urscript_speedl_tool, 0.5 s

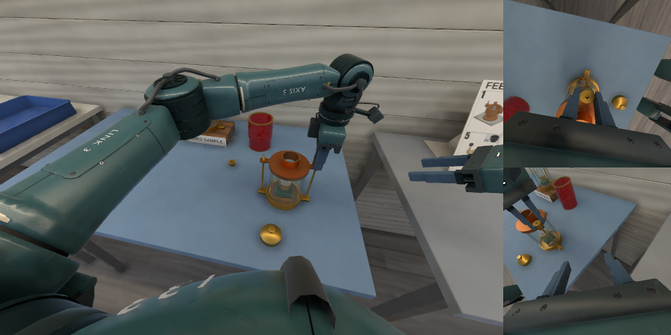R 392 292 296, -46 65 61, 80 0 60, 63. L 175 318 353, 0 100 0, -25 0 -97, 25. Base. Head 13 44. Camera 486, 0 70 72, 100 0 0

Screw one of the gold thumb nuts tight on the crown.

speedl(in_tool([0.000, 0.000, 0.000, 0.00, 0.00, 0.00]), a=5) # right
rq_move(109) # right
speedl(in_tool([0.000, 0.000, 0.000, 0.00, -0.01, 1.94]), a=5) # left
rq_move(215) # left
set_base([0.000, 0.000, 0.000])
set_head([0.00, 0.00])
